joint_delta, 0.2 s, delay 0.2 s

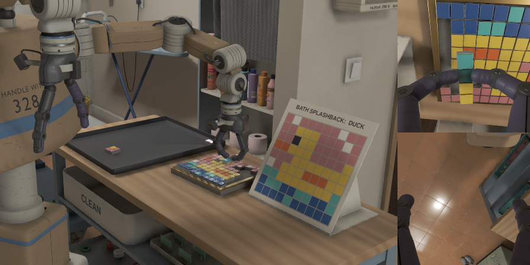R joints 154 30 -126 108 -76 50 67, 336 -269 357, 0 0 -100, 0 100 0, 126, tips 0 -74 146, 0 74 147. L joints 96 46 -111 73 -73 8 95, 447 420 73, 2 0 -100, -92 39 -2, 13, tips 0 17 131, 0 -13 131. Torso joints 525. Base. Camera 908 -1108 688, -33 89 -32, 94 35 1

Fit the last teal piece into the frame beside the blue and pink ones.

R501501501502500500502500i500500500 L451445512485548475497487t500494497i500509495 B500500500
